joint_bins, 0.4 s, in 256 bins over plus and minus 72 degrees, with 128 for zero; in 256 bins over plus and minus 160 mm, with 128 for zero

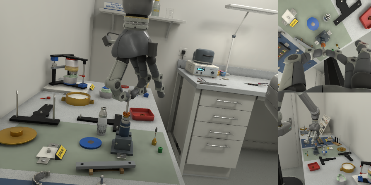R joints 19 21 18 125 -27 43 109, 479 -37 1009, -2 -5 -100, -34 -94 5, 7, tips 0 -18 159, 30 102 172, 0 12 160, -30 108 170. Torso joints 852. Camera 293 502 1181, 28 -92 -26, -94 -32 13

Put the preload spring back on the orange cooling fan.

124 135 124 129 126 119 135 0 128 128 128 128 128 128 128 128 128 128 127 129 128
